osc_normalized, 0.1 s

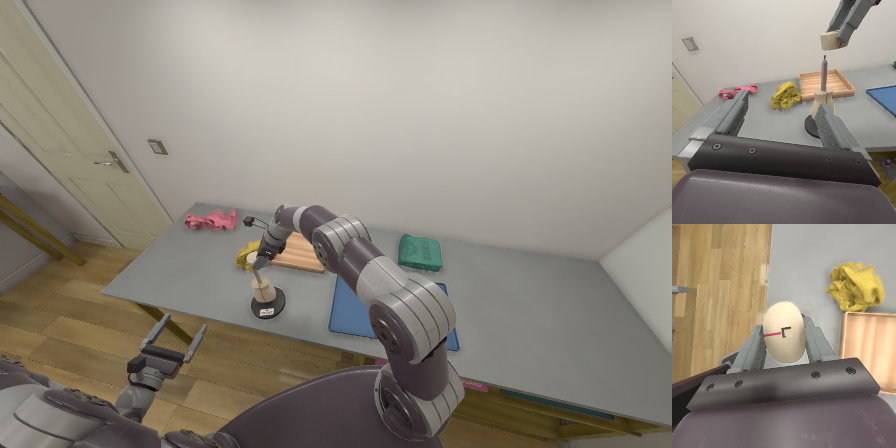R 551 76 310, 16 54 -83, 96 -29 0, 52. L 413 302 266, 90 -43 -7, -43 -83 -35, 94. Base. Head -18 43. Camera 21 -24 921, 69 -23 -69, -31 -95 0

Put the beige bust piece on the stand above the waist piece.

[0.009, 0.046, -0.031, 0.001, 0.002, 0.044, 0.20, 0.000, 0.000, 0.000, 0.000, 0.000, 0.000, -1.00, 0.000, 0.000, 0.000, 0.000, 0.000]
